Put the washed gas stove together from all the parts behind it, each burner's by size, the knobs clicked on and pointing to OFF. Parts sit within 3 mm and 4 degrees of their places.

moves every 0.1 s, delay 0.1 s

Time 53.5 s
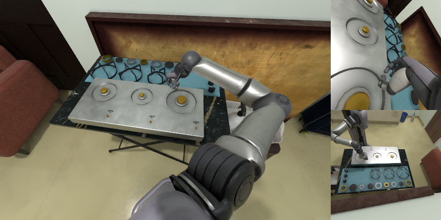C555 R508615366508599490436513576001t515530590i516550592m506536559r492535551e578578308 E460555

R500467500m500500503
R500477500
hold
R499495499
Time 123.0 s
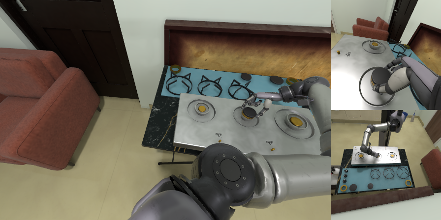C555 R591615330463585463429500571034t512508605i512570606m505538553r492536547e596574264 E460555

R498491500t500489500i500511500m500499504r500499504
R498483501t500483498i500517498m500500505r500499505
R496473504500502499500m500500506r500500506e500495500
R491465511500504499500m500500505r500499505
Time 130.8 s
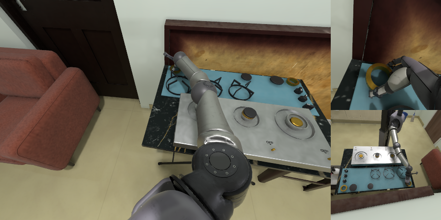C555 R517638432469591526563500578051t513495604i513580605m505537561r492534555e533587330 E460555

Rm500500497
Rr500500498
Rt501522502i500477500m500500497r500500498
R500498499
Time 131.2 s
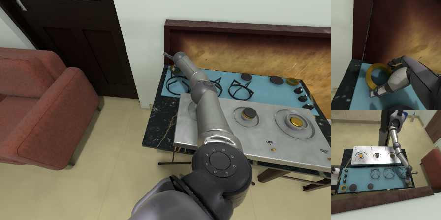C555 R517638432469591526563500578050t512495605i513579605m505537557r492534552e533587329 E460555

R500493499m500500497r500500498
R500487499
R500476499m500500498r500501498
R500467498e512492499
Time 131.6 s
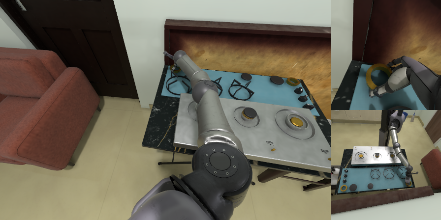C555 R517636432469592525563500578050t513496605i512579605m505537554r492534550e534586329 E460555

R500460498
R500459498m500501499r500501499
R500463499
R500470498
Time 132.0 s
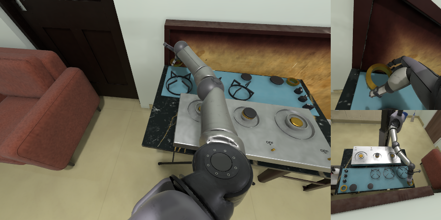C555 R517623432469591526563500578050t513496605i512579605m505537553r492535548e538582329 E460555

R500482498
R500491498
hold
hold
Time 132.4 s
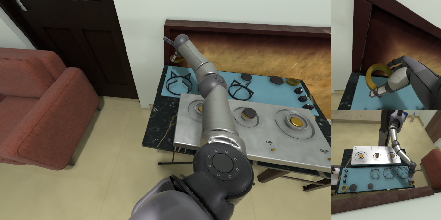C555 R517617432469591526563500578050t513496605i512579605m505538553r492535548e539579330 E460555

B499499500
B496497500
R500498499 B491492500
B484487500
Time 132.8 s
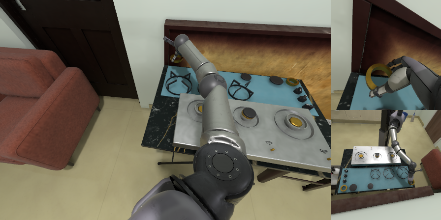C555 R517617432469591526563500578050t513496605i512579605m505538553r492535548e539579330 E460555

B477481500
B471476500
B466471500
B461467500
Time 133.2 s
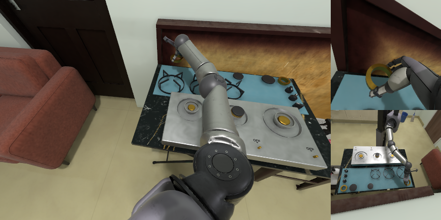C555 R517617432469591526563500578050t513496605i512579605m505538553r492535548e537579330 E460555

B456463500
B453460501
B450457501
B448456500
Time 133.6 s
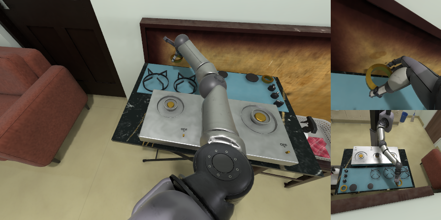C555 R517617432469591526563500578050t513496605i512579605m505538553r492535548e536579330 E460555

B447455500
B446455500
B447455500
B448457500
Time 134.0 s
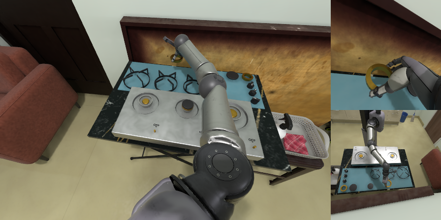C555 R517617432469591526563500578050t513496605i512579605m505538553r492535548e535579330 E460555

B450458500
B453461500
B457464500
B462467500
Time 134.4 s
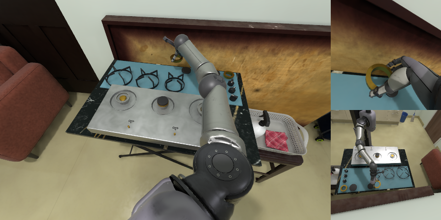C555 R517617432468591526563500578050t513496605i512579605m505538553r492535548e535579330 E460555

B467471500
B472477500
B478482500
B485487501
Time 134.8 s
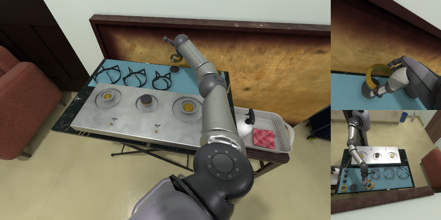C555 R516617432468591526563500578050t513496605i512579605m505538553r492535548e537579330 E460555

B491492500
hold
hold
hold
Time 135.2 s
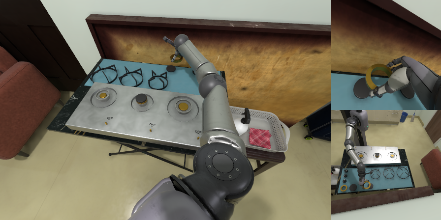C555 R517617432468591526563500578050t513496605i512579605m505538553r492535548e539579330 E460555

hold
hold
Rt500522502i502477500r500501499
hold
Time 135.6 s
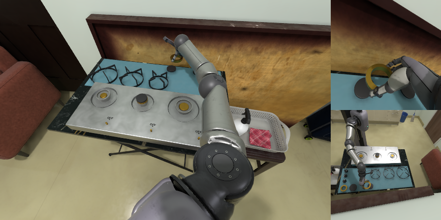C555 R517617432469591526563500578050t513496605i512579605m505538553r492536548e539579330 E460555

hold
R500491492500497500500
R501485483500494500500
R503482469500488500500
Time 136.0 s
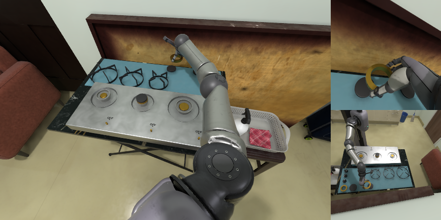C555 R517616431468591525561500579050t511496605i513579605m505538553r492536547e540579329 E460555

R504484457500484500500
R503487449500480500500
R503490446500479500500
R502493445499479500500
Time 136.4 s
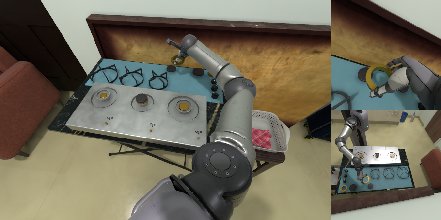C555 R518611416464591519544499590050t511496605i513579605m505538553r492536547e559577323 E460555

R502495446499479500500t503522502
R502496446499478501500
R503496447499478501500
R503497447500479501500
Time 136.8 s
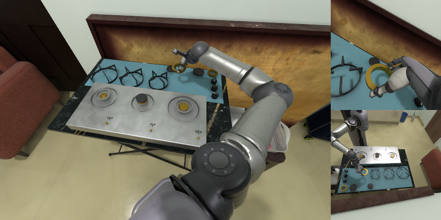C555 R518610397460591508519500598050t512496605i513579605m505538553r492536547e575571311 E460555

R502497447500479500500e525478464
R502498447500479500500e521478465
R502498448499478500500
R502499448499478500500
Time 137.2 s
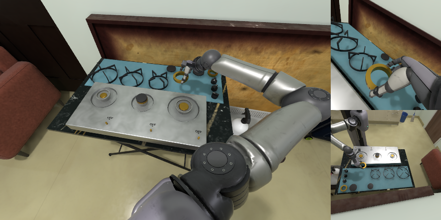C555 R519609378460592498493500600050t513496605i513579605m505538553r492536547e585563298 E460555

R501500448500479500500
R501500448500479500500
R501500449500479501500
R501500452499480501500
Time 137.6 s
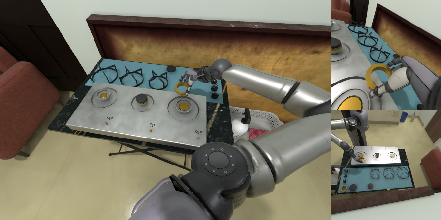C555 R520610359462592487468500595050t513495605i513579605m505538553r492536547e591559286 E460555

R501501456499482500500
R500501465500485500500
R500502475500489500500
R500501486
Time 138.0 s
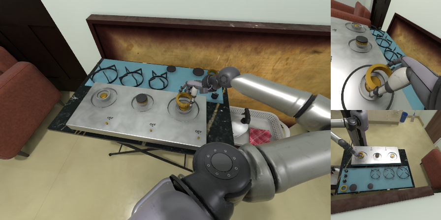C555 R521611344465591479448500586050t513495605i513579605m505538553r492536547e594560276 E460555

hold
hold
hold
hold
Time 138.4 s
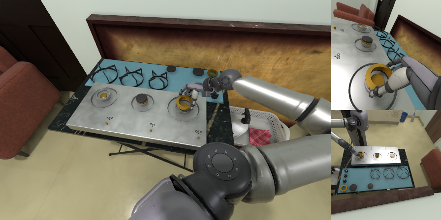C555 R521611341466591478446500584050t513495605i513579605m505538553r492536547e594560274 E460555

hold
R498499501
hold
hold
hold
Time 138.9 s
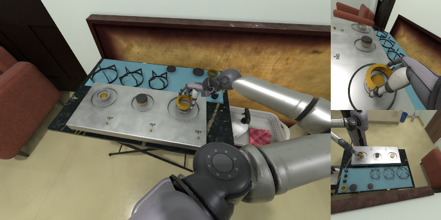C555 R521611342466591478446500584050t513495605i513579605m505538553r492536547e594560274 E460555

hold
R499502500
R499504501501500499500
R498506501502500498500
R498506500503500497500
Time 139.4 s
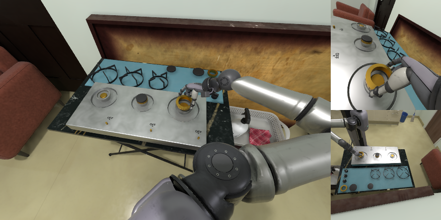C555 R521612342466592478446500584050t513495605i513579605m505538553r492536547e594560274 E460555

R498506499
R499505499501500498500
R498504499
R497503499
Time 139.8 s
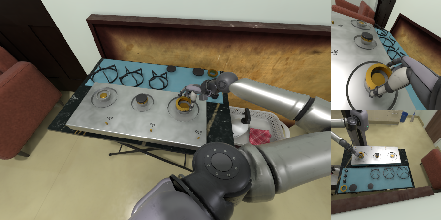C555 R521615342469593481446499584050t513495605i513579605m505538553r492536547e594560275 E460555

R498503499498500502500
R500503500497500505500
R501504501496500507500
R501504502496500507500
